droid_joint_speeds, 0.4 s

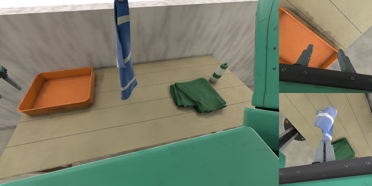R joints 130 15 -100 68 -54 105 -11, 596 -52 578, 0 0 -100, 91 -41 0, 3. L joints 125 73 -120 103 -80 91 56, 527 479 300, 0 0 -100, -48 87 0, 60. Torso joints 673. Base. Head -12 52. Camera 129 -14 657, 60 -13 -79, -21 -98 0

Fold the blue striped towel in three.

[0.03, 0.00, -0.09, -0.03, 0.04, -0.02, 0.44, 0.99, 0.00, 0.00, 0.00, 0.00, 0.00, 0.00, 0.00, 0.45, 0.002, 0.000, 0.000, 0.000, 0.00, 0.00]
